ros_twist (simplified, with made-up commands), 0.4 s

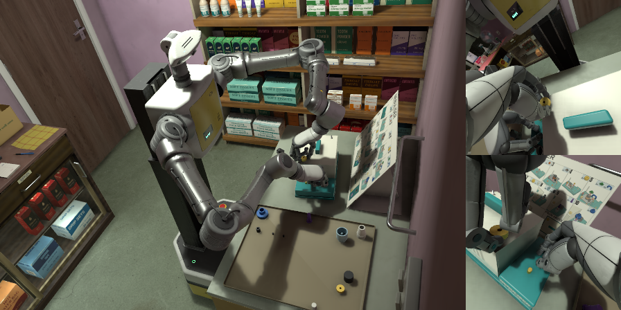R 550 -33 62, -2 30 -95, 93 36 10, 5, tips 17 40 134, 25 61 135, 7 61 135, -11 44 72. L 492 35 128, 0 -2 -100, 92 39 0, 18, tips 16 -35 133, 25 -69 135, 6 -69 135, -11 -44 66. Base. Camera 832 -1061 1168, -39 65 -65, 91 37 -18

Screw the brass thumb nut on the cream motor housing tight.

right_twist: {linear: {x: 0.000, y: -0.002, z: 0.000}, angular: {x: 0.00, y: 0.00, z: 0.00}}
right_gripper: {position: 0.013}
right_thumb: {thumb_x: 0.000, thumb_y: 0.000, thumb_z: 0.000}
right_index: {index_x: 0.000, index_y: 0.000, index_z: 0.000}
right_middle: {middle_x: 0.000, middle_y: 0.000, middle_z: 0.000}
right_ring: {ring_x: 0.000, ring_y: 0.000, ring_z: 0.000}
left_twist: {linear: {x: -0.002, y: -0.004, z: 0.002}, angular: {x: 0.01, y: -0.01, z: -1.60}}
left_gripper: {position: 0.003}
left_thumb: {thumb_x: 0.000, thumb_y: 0.010, thumb_z: 0.002}
left_index: {index_x: 0.001, index_y: -0.002, index_z: 0.002}
left_middle: {middle_x: -0.001, middle_y: -0.003, middle_z: 0.001}
left_ring: {ring_x: 0.000, ring_y: -0.001, ring_z: -0.001}
cmd_vel: {linear: {x: 0.000, y: 0.000}, angular: {z: 0.000}}
